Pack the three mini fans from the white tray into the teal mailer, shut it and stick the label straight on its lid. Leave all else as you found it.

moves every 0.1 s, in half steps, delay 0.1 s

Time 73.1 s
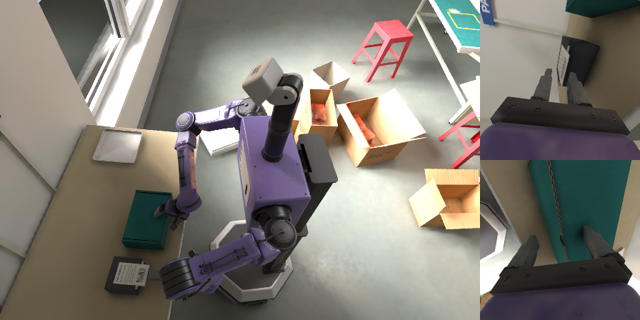C556 R443797378449586503414449505088e464740460 L437789318401510509510599499032e473703296

R489428506489498494500
R477424514478494488477
R465440525468492483500e530506588
R459458530461490479486e546522597
R456472531459490477500e555526593
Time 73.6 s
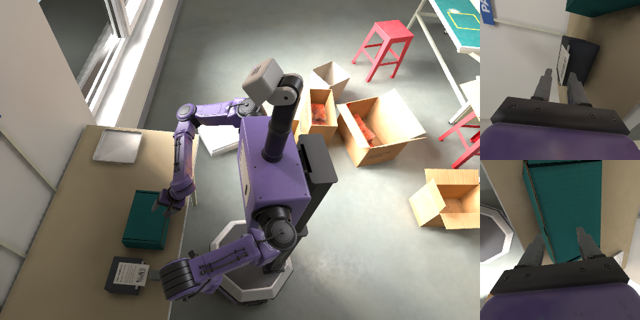C556 R439784381456589490410457508051e464736468 L437789318401510509510599499032e473703296

R456478531459488477486e557524583 L500502500
R457478529459488479500e553516572 L490508500
R459480530459488479487 L480516501
R457478529457490479500 L467516503
R456478531457490477487 L463514504
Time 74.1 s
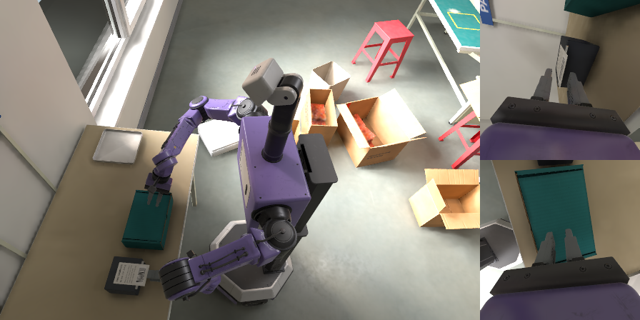C556 R430779387473588460404475511023e476741485 L435790318401510509510599499032e473704296

R456478531457488477500 L465508504
R459476530459488479490e520490528 L471504501500500500468
R463476526463490482500e510482524 L484502501
R470478521468492484500e503478519 L492500501
R479486515480496488500
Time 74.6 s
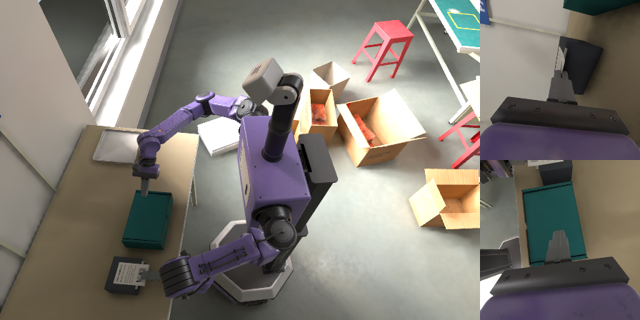C556 R421774394490575434401493508000e481740492 L430791319401509509509600499000e473705297

hold
hold
hold
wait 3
R496506497
hold
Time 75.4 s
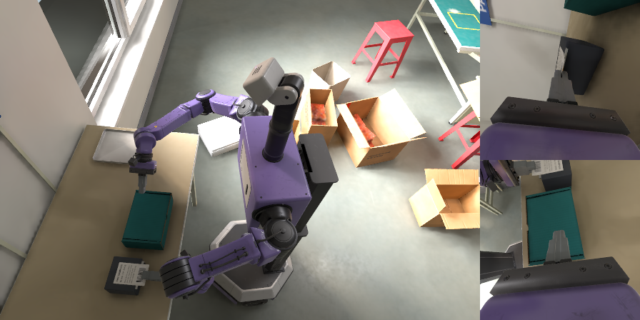C556 R420773395494571430400498507000e481738494 L430791319401509509509600499000e473705297

hold
hold
hold
L498496500
L500486500
L506464499
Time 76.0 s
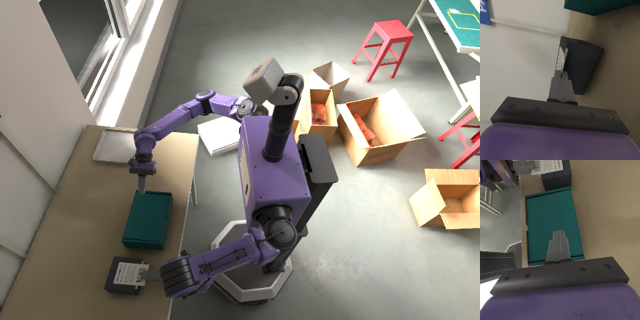C556 R419773395494571430400498507000e481738493 L430791319401509509509600499000e473705297

L512440502
L519424519
L519420544500498500500
L513442581
L504468610e484494548
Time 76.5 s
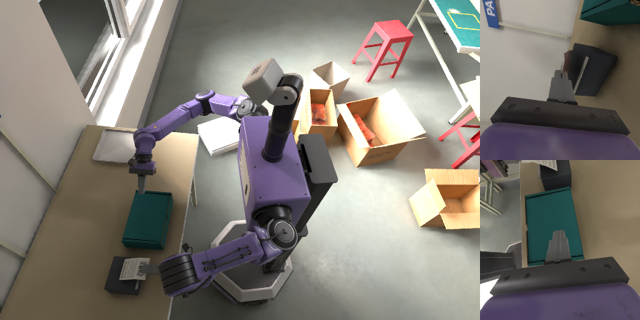C556 R419773395494571430400498507000e481738493 L432778323401510508510599499000e474693297

L501490628500498500500e475520565
L499498636
L501500636
L501500636
L504504634
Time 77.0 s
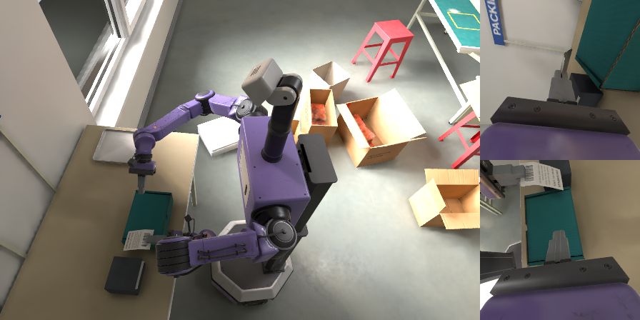C556 R419773395494571430400498507000e481738493 L432776350401510507510599499000e470695309

L506506633500500500500
L506510621
L505510600
L503508563
L503504529
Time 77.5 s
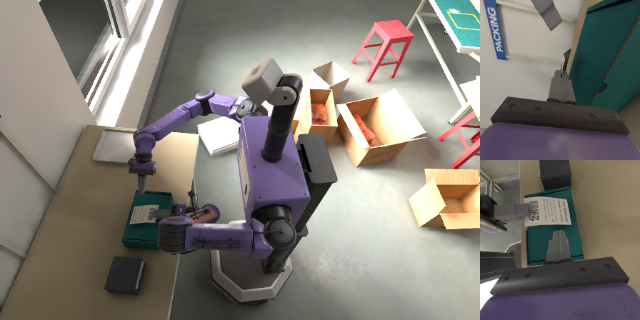C556 R419773395494571430400498507000e481738493 L433777376401510506510599499000e468703326

hold
L502500498500500500500
R500500500
L500500500
R500500498
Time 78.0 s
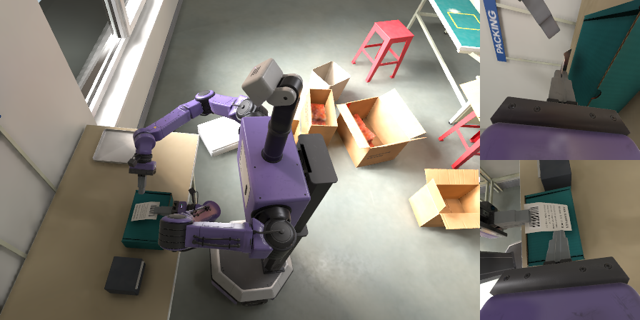C556 R419773395494571430400498507000e481738493 L434778378401510506510599499000e468705328

R495504483 L500508500
R490510462 L500518500
R486514441 L500530500
R482520428 L498534500
R480524424 L500534500
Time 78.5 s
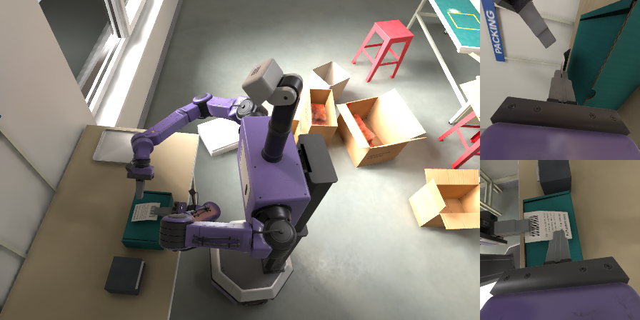C556 R418775388494571430400498506000e479740490 L434781378401510506510599499000e468707329

R483532430 L500530500
R488544449
R494554473
R498552489
R500542498
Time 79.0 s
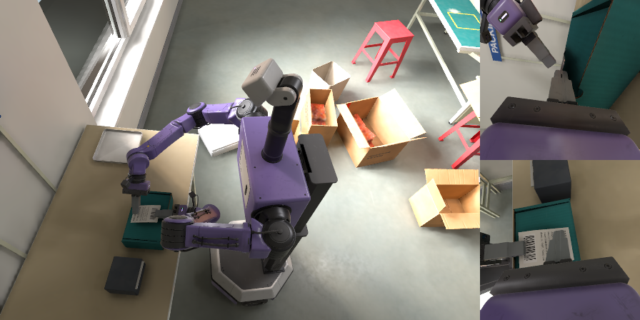C556 R415783377494571430400498506000e473744479 L434785378401510506510599499000e468711331

R500530500500500500500
R500522500 L500500498
R500512500
hold
hold
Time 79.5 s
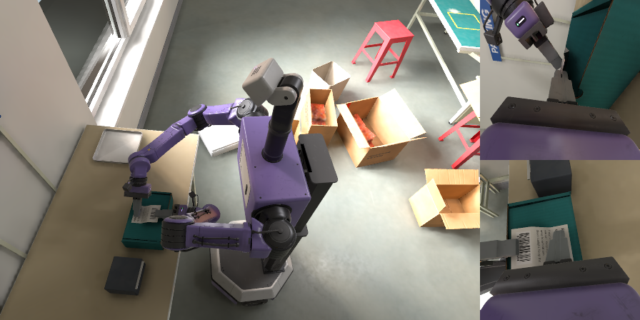C556 R415788376494570429400498506000e474746477 L434785378401510506510599499000e468711330

L502498498500500500510
L508496499500500500509
L523494498
L541496497
L568498495
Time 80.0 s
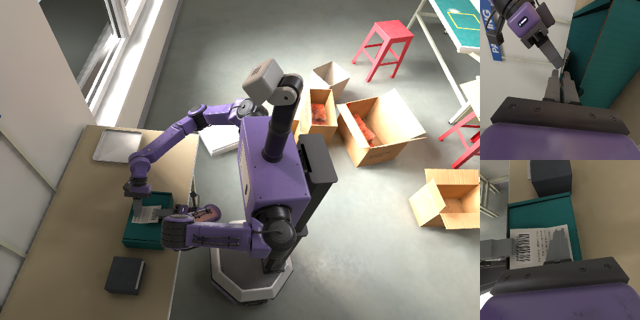C556 R415788376494570429400498506000e474746477 L435785378401510506510599499009e468711331

L576502495500500498500e504498537
L563522497499500484500e503522496
L541546497499498469500
L517562497499498459500
R500510500 L502566498499500457500
